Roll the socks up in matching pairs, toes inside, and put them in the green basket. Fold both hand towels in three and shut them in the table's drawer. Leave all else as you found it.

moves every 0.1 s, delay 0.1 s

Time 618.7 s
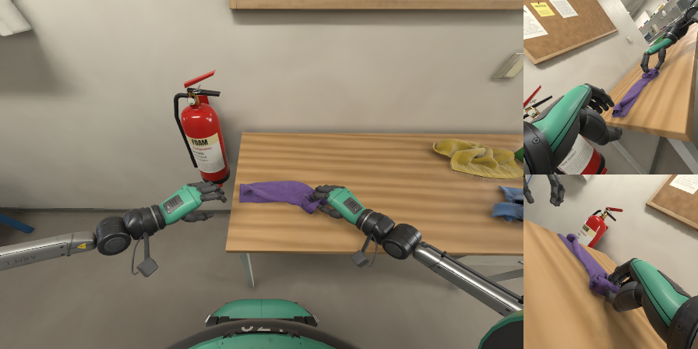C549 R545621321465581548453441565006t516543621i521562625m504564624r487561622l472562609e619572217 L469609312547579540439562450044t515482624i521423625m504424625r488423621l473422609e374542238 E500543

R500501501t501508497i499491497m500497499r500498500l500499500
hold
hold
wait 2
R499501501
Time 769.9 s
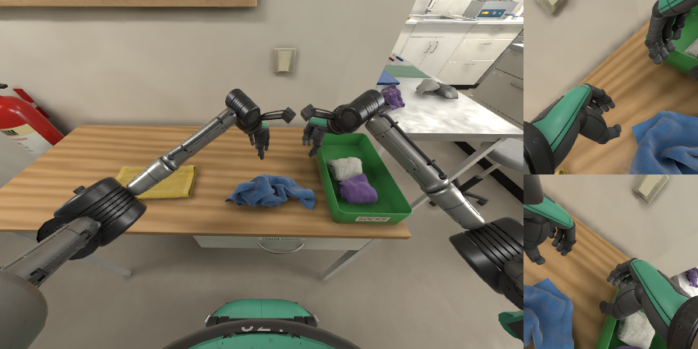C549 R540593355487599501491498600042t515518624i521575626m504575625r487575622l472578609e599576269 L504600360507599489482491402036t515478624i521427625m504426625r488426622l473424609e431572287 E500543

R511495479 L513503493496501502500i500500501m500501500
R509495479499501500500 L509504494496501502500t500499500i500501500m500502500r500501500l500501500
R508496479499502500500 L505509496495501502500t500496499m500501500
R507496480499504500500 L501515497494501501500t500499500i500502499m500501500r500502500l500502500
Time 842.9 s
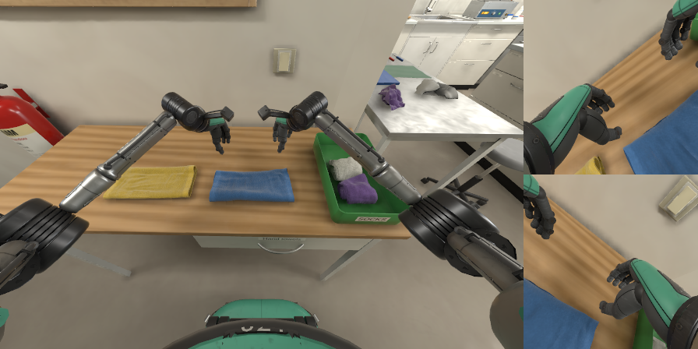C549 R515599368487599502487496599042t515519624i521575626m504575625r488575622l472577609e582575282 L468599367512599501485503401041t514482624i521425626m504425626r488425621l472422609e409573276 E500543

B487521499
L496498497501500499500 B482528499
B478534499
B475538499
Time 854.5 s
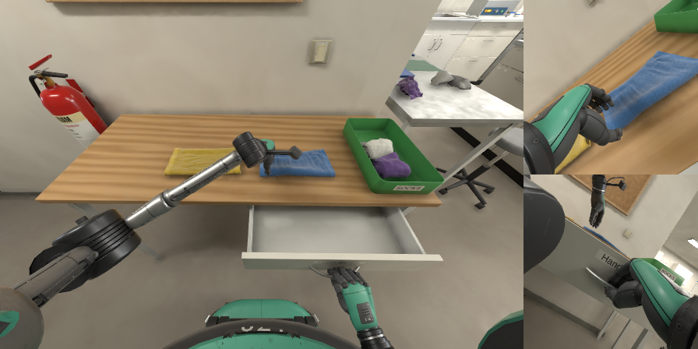C549 R555652277483566573496426567000t517547621i521557625m504551623r488550621l473559609e614574201 L508609353513598513486515402047t515484624i521422626m504422626r487422621l472419609e427583277 E500543

R500495487
R500495487
R500495487
R500495487
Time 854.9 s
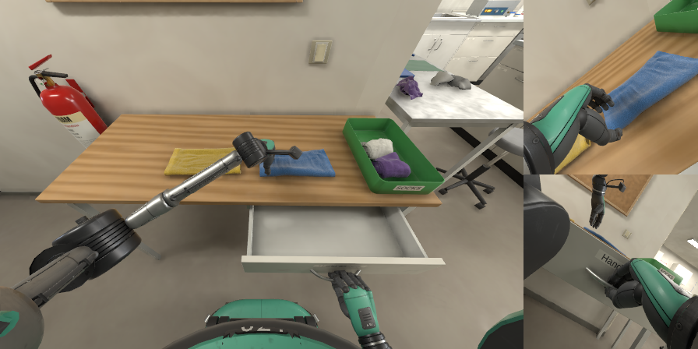C549 R555652275483566573496426567000t517547621i521557625m504551623r488550621l473559609e614574201 L508609353513598514486515402047t515484624i521422626m504422626r487422621l472419609e427583277 E500543

R500495487
R500495486
R500495487
R500495487
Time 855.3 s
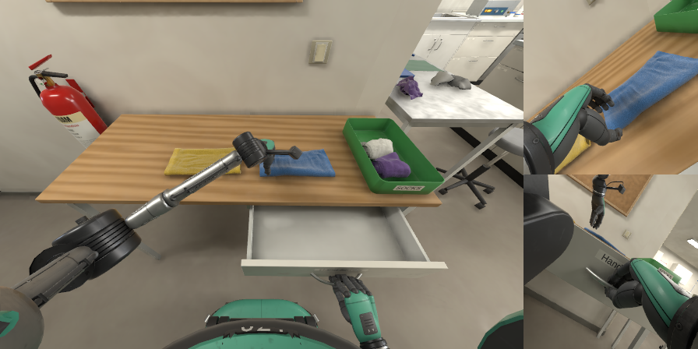C549 R555652272483566573496426567000t517547621i521557625m504551623r488550621l473559609e614573200 L508609353513598514486515402047t515484624i521422626m504422626r487422621l472419609e427583277 E500543

R500495487
R500495486
R500495487
R500495487
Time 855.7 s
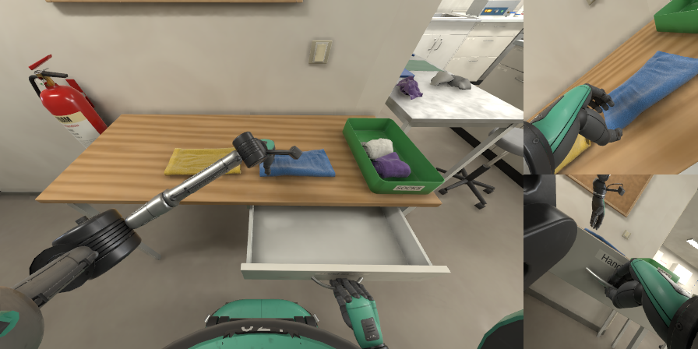C549 R555652270483566573496426567000t517547621i521557625m504551623r488550621l473559609e614573199 L508609353513598514486515402047t515484624i521422626m504422626r487422621l472419609e427583277 E500543

R500495487
R500495487
R500495487
R500495487
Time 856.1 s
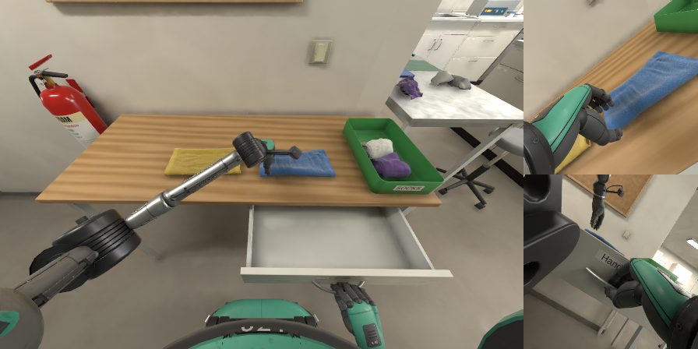C549 R555652267483566573496426567000t517547621i521557625m504551623r488550621l473559609e614572199 L508609353513598514486515402047t515484624i521422626m504422626r487422621l472419609e427583277 E500543

R500495486
R500495486
R500495486
R500495487
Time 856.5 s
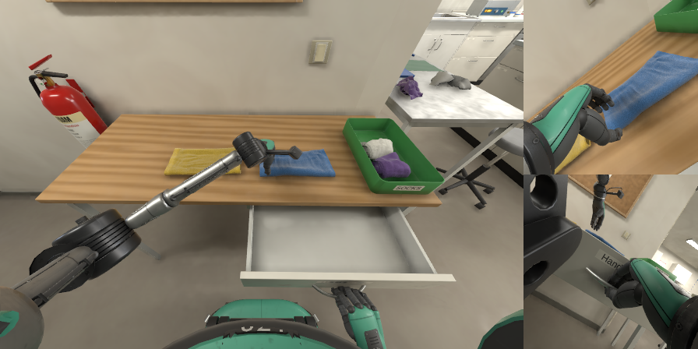C549 R555652265483566573496426567000t517547621i521557625m504551623r488550621l473559609e614572198 L508609353513598514486515402047t515484624i521422626m504422626r487422621l472419609e427583277 E500543

R500495487
R500495487
R500495487
R500495487
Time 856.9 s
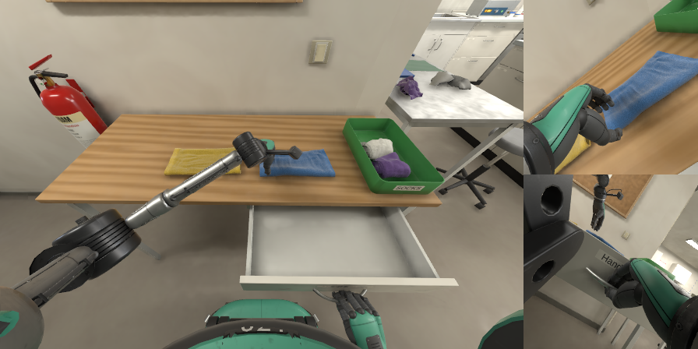C549 R555652262483566573496426567000t517547621i521557625m504551623r488550621l473559609e614572198 L508609353513598514486515402047t515484624i521422626m504422626r487422621l472419609e427583277 E500543

R500495487
R500495487
R500495487
R500495488
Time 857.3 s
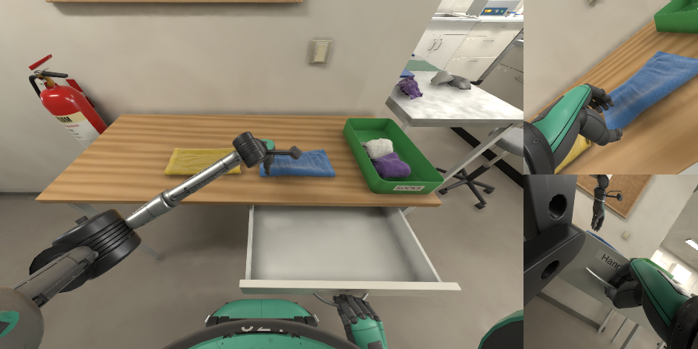C549 R555652260483566573496426567000t517547621i521557625m504551623r488550621l473559609e614571197 L508609353513598514486515402047t515484624i521422626m504422626r487422621l472419609e427583277 E500543

hold
hold
hold
R500499499500500500500
hold
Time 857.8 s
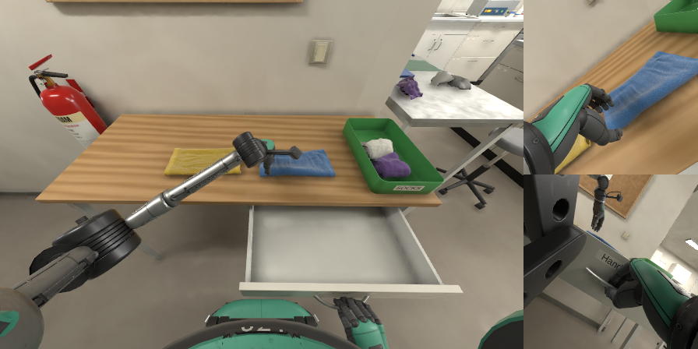C549 R555652259483566573496426567000t517547621i521557625m504551623r488550621l473559609e613571197 L508609353513598514486515402047t515484624i521422626m504422626r487422621l472419609e427583277 E500543

hold
hold
Rt505530481
R500500500
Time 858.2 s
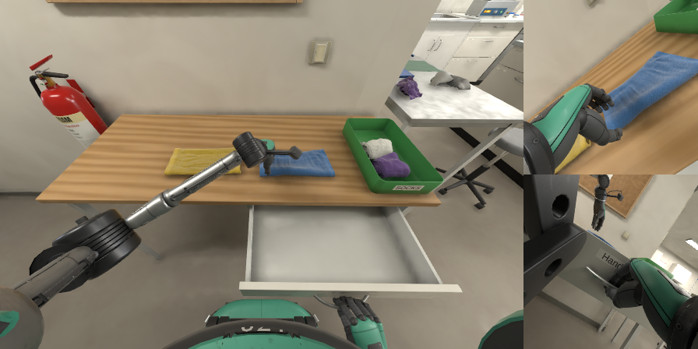C549 R555652260483566573496426567000t516549621i521556625m504549622r488548620l473558609e613572197 L508609354513598514486515402047t515484624i521422626m504422626r487422621l472419609e427583277 E500543

hold
Rt504528481
R500498499i498480490r500499500
R500500500t504527481
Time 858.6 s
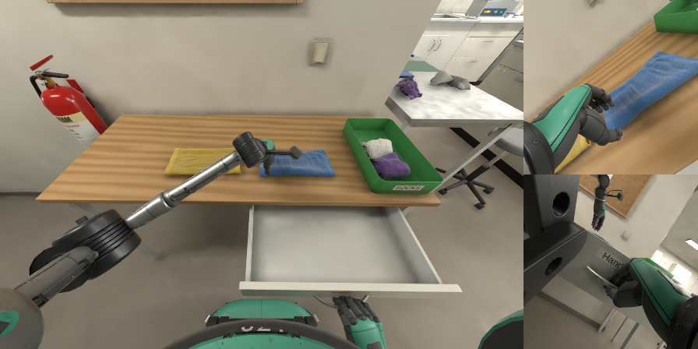C549 R555653260483566573496426567000t516550620i522556625m504549622r488548620l473558609e613572198 L508609354513598514486515402047t515484624i521422626m504422626r487422621l472419609e427583277 E500543

Rt504526481i498480491
Rt504525481i498481491
Rr500501500
Rt504524482
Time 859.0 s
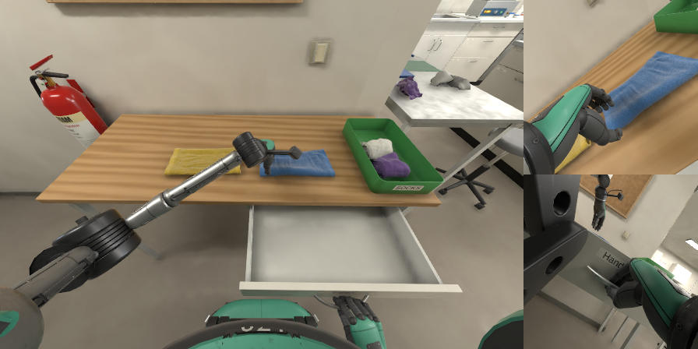C549 R555653260483566573496426567000t515550619i517557625m504549622r488548620l473558609e613572197 L508609354513598514486515402047t515484624i521422626m504422626r487422621l472419609e427583277 E500543

R500498499t503518486i505485494m500497499r500500501
R500495495t500504494i503498500m500499500r500499500l500499500
R501491491501500501500t498495498i499506502m499502500r500500499l500501500
R500491490t498495499i496508503m499503501r500501499l500502500
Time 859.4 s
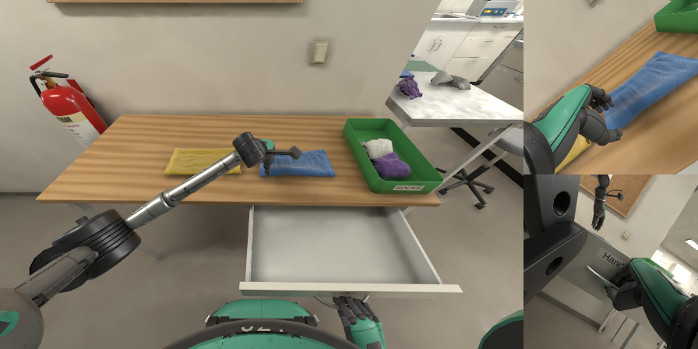C549 R555653260483566573496426567000t516549618i521556625m504547621r488548621l473557609e613572197 L508609354513598514486515402047t515484624i521422626m504422626r487422621l472419609e427583277 E500543

R500494491i498505501m500502500r500501500
Rt500501499i499502500m500500499r500500499l500502500
R500497493i498501499m501500498r501501499l500503500
R499497493499500500500t501494503i501503499m500506498r500507499l500504500
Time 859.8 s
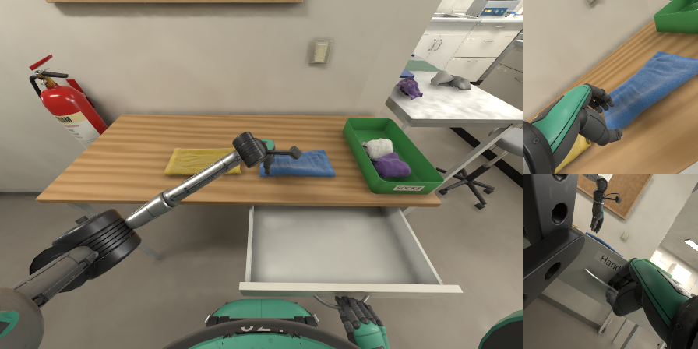C549 R555651258482565574497425566003t514541618i517563627m503555624r487554622l473560609e614571197 L508609354513598514486515402047t515484624i521422626m504422626r487422621l472419609e427583277 E500543

R499496494t502491505i503501499m501506498r500509499l500504500
R499495494500500500500t501487505i503502499m501507499r501508499l500505500
R500495494i503502500m502506500r501509498l500504500
R500492495m502505501r500505500l500503500
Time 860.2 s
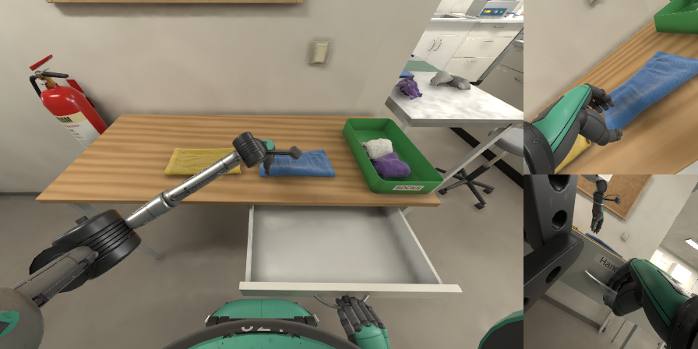C549 R555650257482566573497425566018t515532623i519565626m503564623r487564621l473566609e615570197 L508609354513598514486515402047t515484624i521422626m504422626r487422621l472419609e427583277 E500543

R500489495t500497500m501501501r500501501l500502500
R500489496t500499500m500499501
R500492496t500499501r500499500
R500495498t500500501
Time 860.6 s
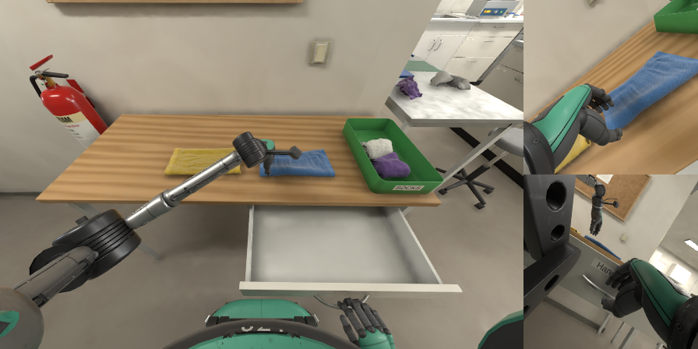C549 R555646255482566573497425567026t515527623i521567626m505568625r488568622l473569609e616567198 L508609354513598514486515402047t515484624i521422626m504422626r487422621l472419609e427583277 E500543

hold
hold
R501489499502500500500m500501500l499501500
R501476499504500501500t500498500i500502499m500502500r500502500l499502500
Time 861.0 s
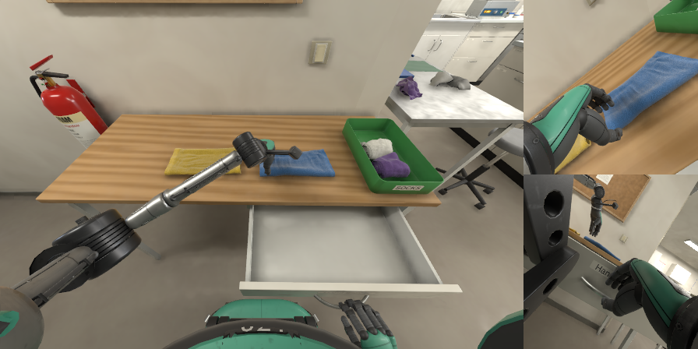C549 R555645254482566573497425566025t515527624i521567626m504567625r488568621l473569609e617566198 L508609354513598514486515402047t515484624i521422626m504422626r487422621l472419609e427583277 E500543

R501467500507500500500l500502500
R501461504508500500500t500498500i500503500m500502500r500502500l500502500
R500461515508501500500
R500465528508502499500t501498500m500501500r500501500l500502500
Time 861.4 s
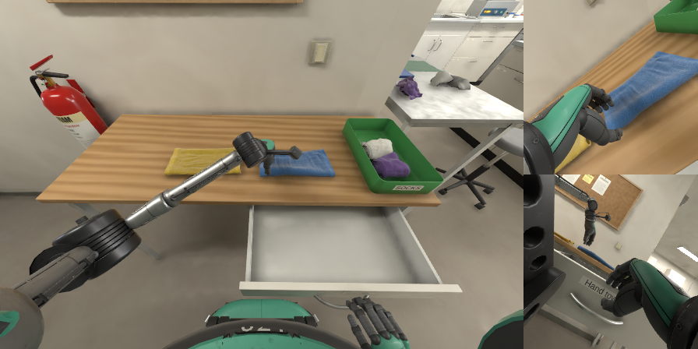C549 R556631255482560578497420560029t514525624i521569625m504569625r488569621l473571609e621560201 L508609354513598514486516402047t515484624i521422626m504422626r487422621l472419609e427583277 E500543

R500476536506503499500r500501500
R499487539504502499500i500501500m500501500r500501500
R498495542502501499500r500501500
R498497546501501499500t500499500i500501500m500501500r500501500l500501500
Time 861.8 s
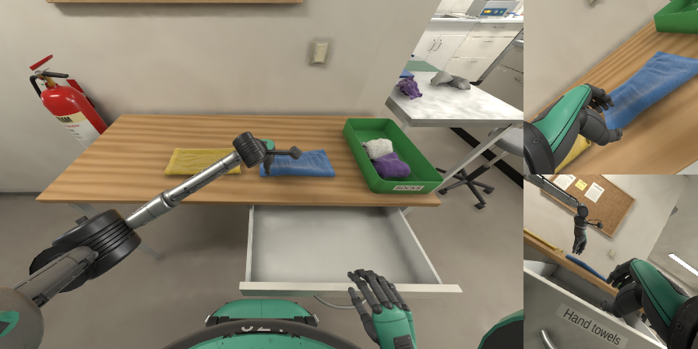C549 R556620269486553583497415553032t515523624i521570625m504570625r488571621l473573609e624557206 L508609354513598514486515402047t515484624i521422626m504422626r487422621l472419609e427583277 E500543

R499497548500502499500
R499497548t500498500i500501500m500502500r500501500l500501500
R499496548497500499500t500499500r500501500l500501500
R500494547495500499500t500498500i500502500r500502500l500502500
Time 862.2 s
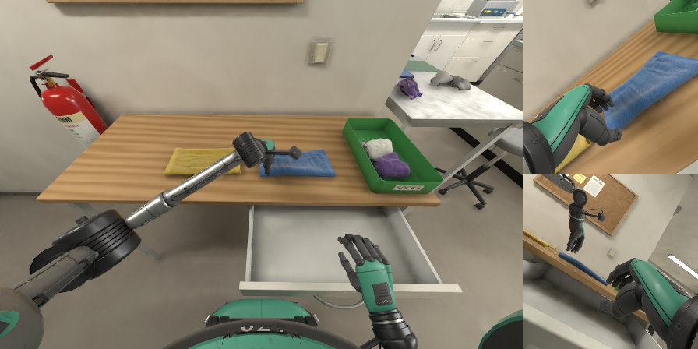C549 R555619289488553584497415553034t515522624i521571625m504571625r488572621l473574609e623562209 L508609354513598514486515402047t515484624i521422626m504422626r487422621l472419609e427583277 E500543

R502492547493499499500
R502490547491499499500t500498500i500502500m500502500r500502500l500502500
R502490546490499499500
R503490543490498500500t500498500i500502500m500502500r500502500l500502500
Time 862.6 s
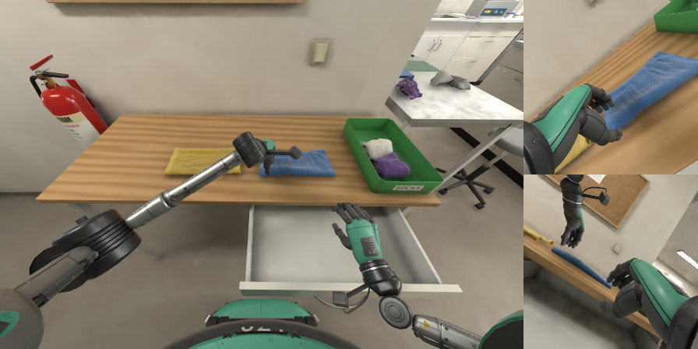C549 R555617309487561578496421561038t515520624i521573626m504573625r488574622l473576609e623564215 L508609354513598514486516402047t515484624i521422626m504422626r487422621l472419609e427583277 E500543

R504489540488498500500
R504489538485498499500t500498500i500502500m500501500r500502500
R504489536483498499500i500501500r500501500
R505489535483498500500t500498500i500501500m500502500r500501500l500502500
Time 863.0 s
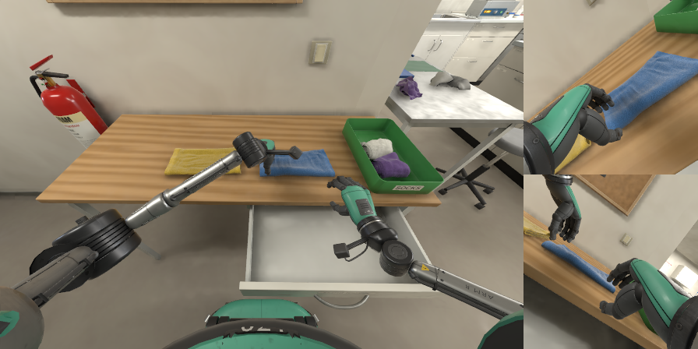C549 R557613327486574565493433574042t515519624i521575626m504575625r488576622l473578609e624564223 L508609354513598514486516402047t515484624i521422626m504422626r487422621l472419609e427583277 E500543

R505491533483498500500r500501500
R505492533483499499500i500501500r500502500
R504493532483499499500t500499500i500501500r500501500
R503494531483499499500t500499500i500502500m500501500r500501500l499501500
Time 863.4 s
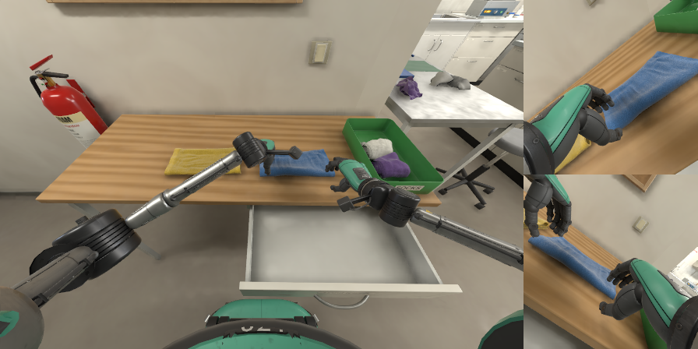C549 R558610340485589544490455589045t515517624i521576626m504577625r487577622l473579609e625561236 L508609354513598514486516402047t515484624i521422626m504422626r487422621l472419609e427583277 E500543

R502495528485500498500i500501500
R500496524487499498500t500499500i500501500r500501500l500501500
R500498518489499499500
R500498512492500499500
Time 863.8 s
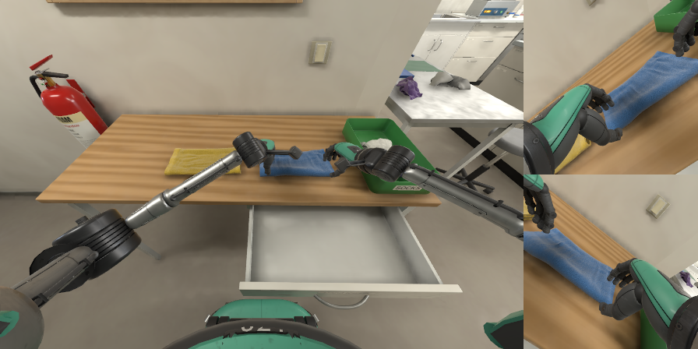C549 R559609351487597522487477596047t515516624i521578626m504578625r487578622l472580609e620563249 L508609354513598514486515402047t515484624i521422626m504422626r487422621l472419609e427583277 E500543

R500499506
R500499502499500500500
hold
hold
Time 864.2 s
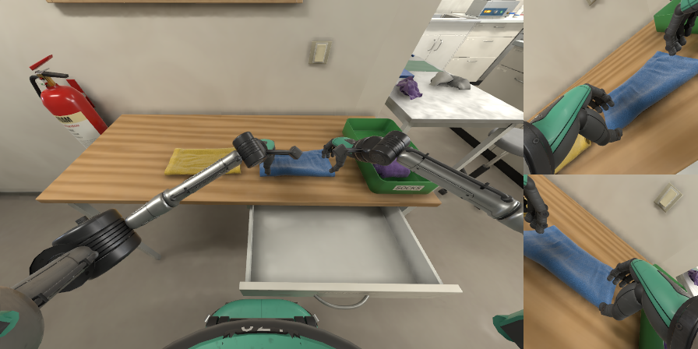C549 R559609355487598514486484598047t515516624i521578626m504578625r487579621l473581609e618564254 L508609354513598514486515402047t515484624i521422626m504422626r487422621l472419609e427583277 E500543

hold
R500501500 L500501500
Re499493499 Le500495496
Re498489498 Le501490494
R501499499e496488497 Le501485493
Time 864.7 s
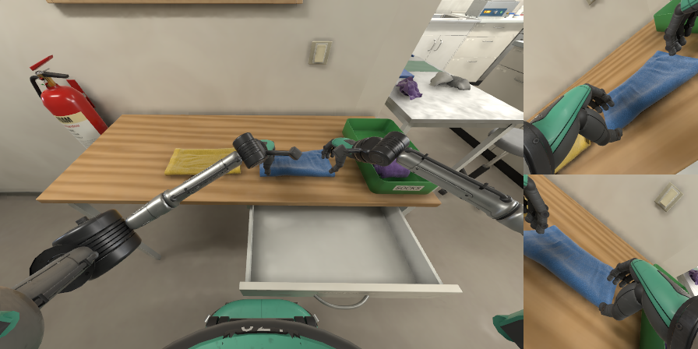C549 R559610355487598514486484598048t515516624i521578626m504578625r487579621l473581609e618564254 L508610354513598514486515402047t515484624i521422626m504422626r487422621l472419609e427584277 E500543

Re495490497 L499502498500499500500e501485493
Re495488498 Le501484493
Re495488498 L500501500e502484493
R500500500e495489498 Le503485494
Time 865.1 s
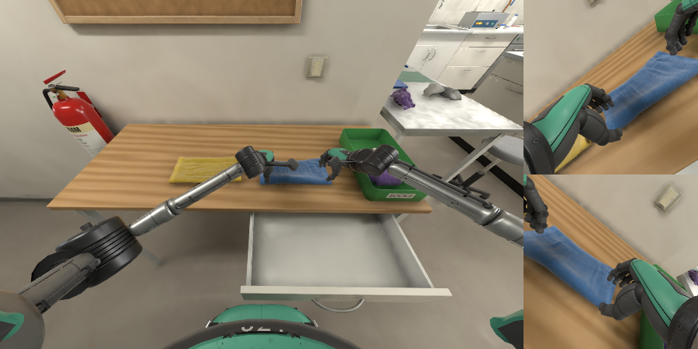C547 R559618358487598514486484598048t515516624i521578626m504578625r487579621l473581609e616567256 L508618357513598514486516402047t515484624i521422626m504422626r487422621l472419609e428585277 E500543

R500499500e496491499 L500500500e502488495
Re497493499 L500499499e501491496
Le500495498
hold
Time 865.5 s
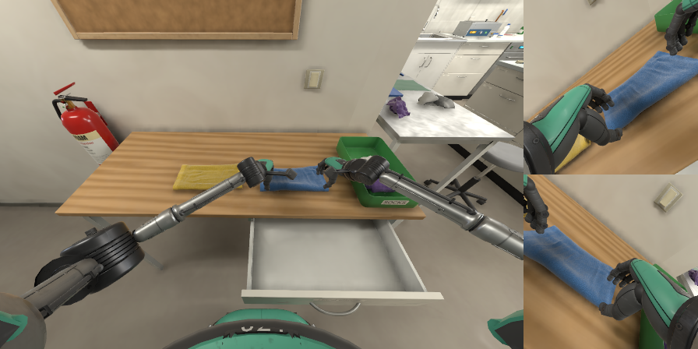C546 R559625360487598514486484598048t515516624i521578626m504578625r487579621l473581609e614570258 L508625359512598514487515402047t515484624i521422626m504422626r487422621l472419609e429587277 E500543

hold
L500499501
hold
hold
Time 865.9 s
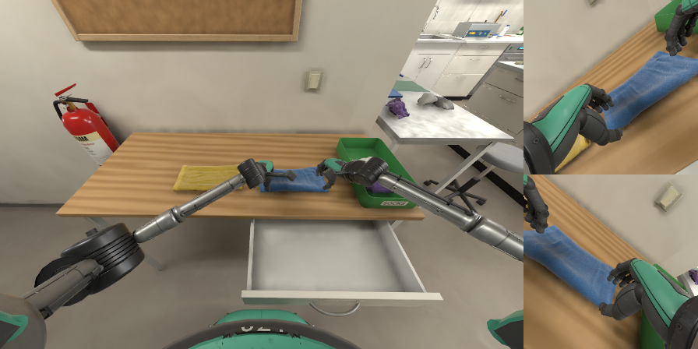C546 R559626360487598514487484598048t515516624i521578626m504578625r487579621l473581609e614570258 L508626359512598514487516402047t515484624i521422626m504422626r487422621l472419609e429587277 E500543

R500502499502500500500 L500503499502501500500l501500500
R500506499504500500500t500501500i500499500r500499500l500499500 L499507499504501499500t500498500i500501500m500501500r500501500l501501500
R499511498506500501500m500499500 L499512499506500499500t500499500
R499514497507500501500t500502500i500498500m500498500r500498500l500498500 L499514499507500499500r500502500l500502500
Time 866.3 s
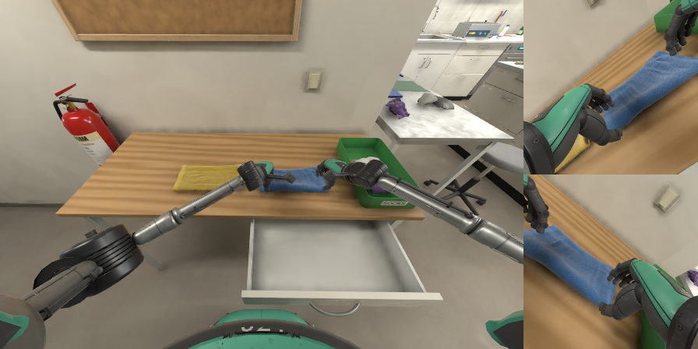C546 R559627360487598517487481597047t515516624i521578626m504578625r487579621l473581609e614571257 L508627359513598517486518403047t515484624i521422626m504422626r487422621l473419609e428588276 E500543

R499516498505500500500t501504500i500498500m500499500 L499515499505500499500t500499500i500501500m500501500r500501500
R500515499503500500500t500501500m500499500 L499515500r500501500
R500512500 L500512500501500500500
R500508500t500499500 L500508500
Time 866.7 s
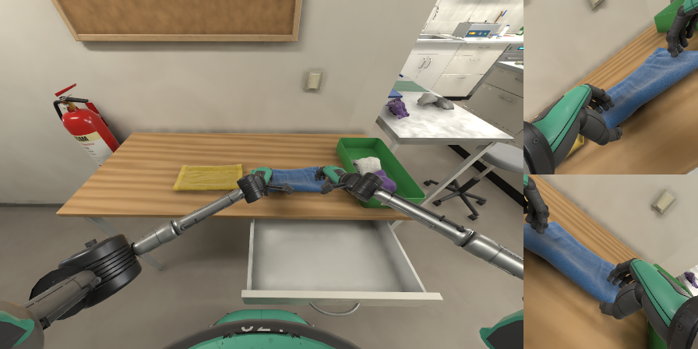C546 R559633360486596524487474596043t515519624i521576626m504576625r487577622l473579609e613575254 L507634359514596523486525404044t515483624i521424626m504423626r488423621l473421609e428591273 E500543

L500503500
hold
hold
hold
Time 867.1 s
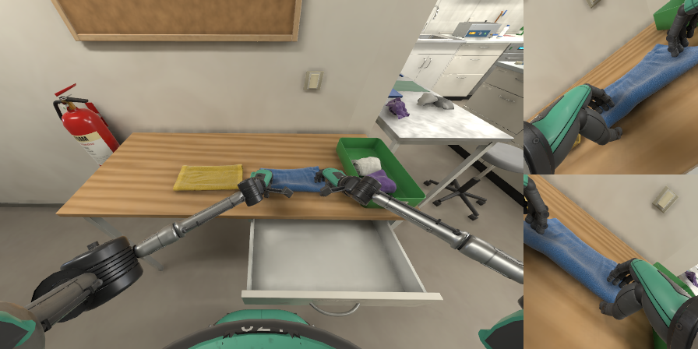C546 R559636360486596525487474596043t515518624i521576626m504576625r487577622l473579609e612576254 L507636359514596524486526404044t515483624i521424626m504424626r488424621l473421609e429591272 E500543

R500501500 L500500500
L500501500
R499502500 L500502500
hold
R500501500 L501501501
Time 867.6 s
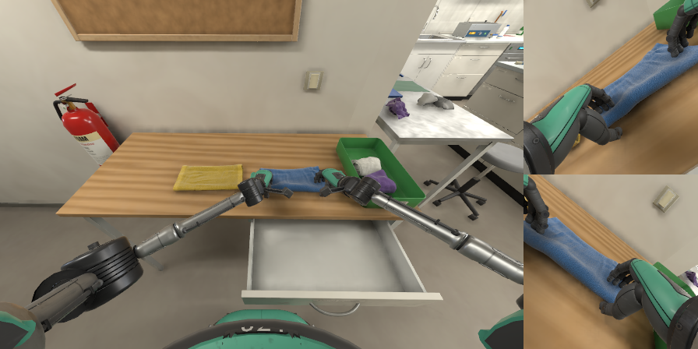C546 R559636360486596524487474596043t515518624i521576626m504576625r487577622l473579609e612576254 L507637359514596524486526404044t515482624i521424626m504424626r488424621l473421609e429591272 E500543

R500501501 L501502501
R500502501
Rt500502500i500498500r500495500l500495500 L500501500501500500500t501498500i500502500m500501500r500505500l500505500
R500502501501500500500t500508499i500495499m500498500r500494500l500494500 L500501501502500500500t501492499i500505499m500503499r500506500l500507500
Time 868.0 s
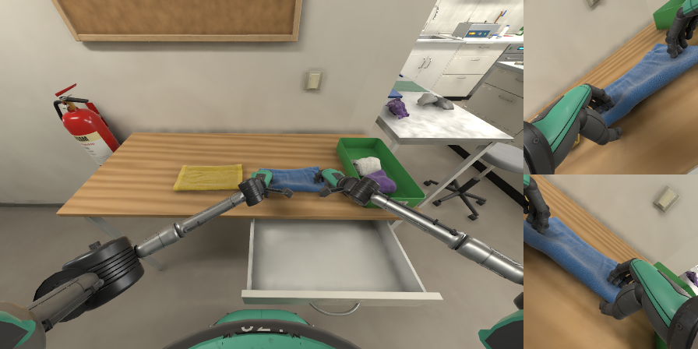C546 R559637360486596525487474596043t515518624i521576626m504576625r487576622l473579609e612576255 L508637360514596524486526404043t515482624i521424626m504424626r488424621l473422609e429591273 E500543

R500502502502500500500t501514498i500493499m500497500r500495500l500495500 L500502502502500499500t501486498i500508499m500504499r500505500
R500501502503500500500t501520496i499490498m500494499r500496500l500496500 L500501502502500499500t501480495i499511498m500507498r500504500l500503500
R500500502503500501500t501516496i499491498m500494499r500496500l500496500 L500500501503500500500t501486496m500506499r500504500l500503500
R499500501503500501500t501512497i500491499m500493499r500495500l500495500 L500500501503500500500t499508502i500498501m500500501r500499500l500499500
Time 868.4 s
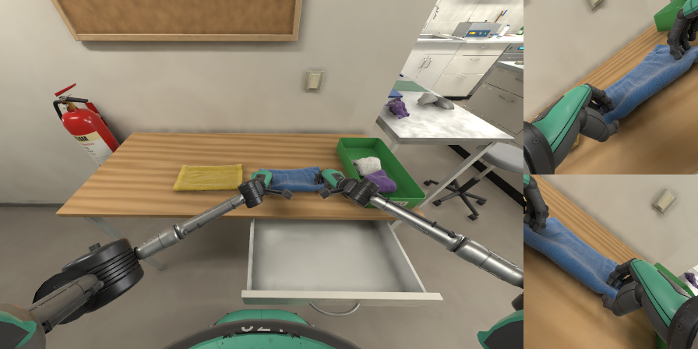C546 R559637361486595527487471595019t516535622i521566624m504571625r488570622l473572609e611577254 L508637360515595527486529405018t516465621i521434624m504430624r488431621l472428609e429592272 E500543

R499501501503500500500m500495499r500495500l499495500 L501501501503500499500t499510503i501496501r500502500l500502500
R499501501503500500500t500501501i500496500m500496500r500495500l499496500 L501502502503500499500t500503502i500500501m500499501r500503500l500504500
R500501501503500501500t499499501r500496500l500496500 L501502502503500499500t501489498i500506499m500503499
R500501501504500501500t499497502i500498500r500496500l500497500 L500502502504500500500t502481495i500511498m500505499r500503500
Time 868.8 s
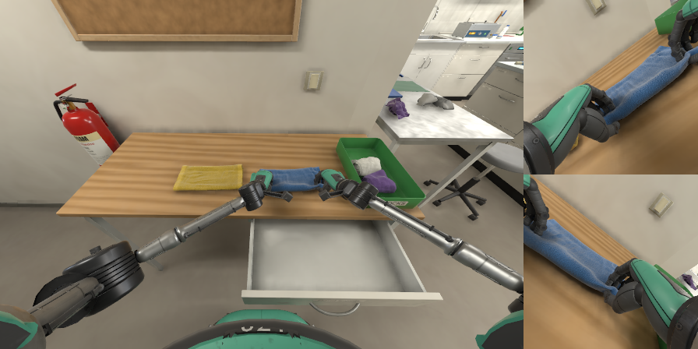C546 R558637362485594532487466593010t517539621i521562624m504566624r487564622l472566609e610579253 L508637361515594531486533407024t515470623i521433625m504430625r488433621l472432609e430593271 E500543

R500501502504500500500m500498500l500497500 L500501501504500500500t501482494i500511497m500506498r500503500l500502500
R499501501504500500500t499497501r500497500l500497500 L500501501504500499500t501488496m500505499r500503500l500503500
R499501501505500501500t500502499i500497499m500498500 L500501501505500499500t501490496i499509497m500505499r500503500l500503500
R499502501505499501500t500502500i500498500r500498500l500498500 L501501501506500499500t501490496
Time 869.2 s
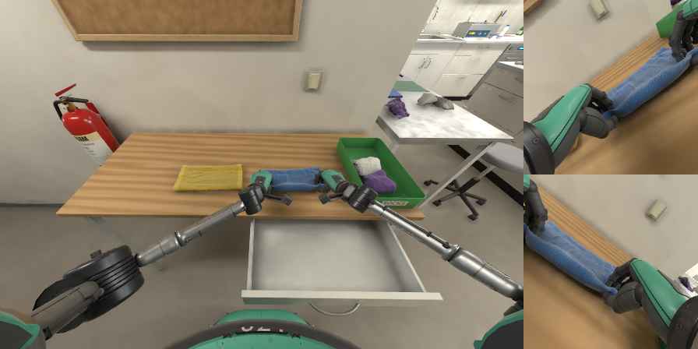C546 R558637362485591538488461591012t516536623i521561624m504564624r487560622l472562609e609582251 L508638362516592537487539409008t516459621i521437624m504435624r488437621l472435609e430594269 E500543

R500501501506499501500t501507498i500496499m500497500 L501501501506500499500t501489496i500510497r500502500l500502500
R499501501506500501500t501513495i500493498m500496499 L500501501506500499500m500504499r500502500
R499502501507500501500t501515494i499491497m500494498r500499500l500499500 L500501502507500499500
R499501501508500501500t501514494i499491497 L500501501508500499500i499511497r500502500l500501500
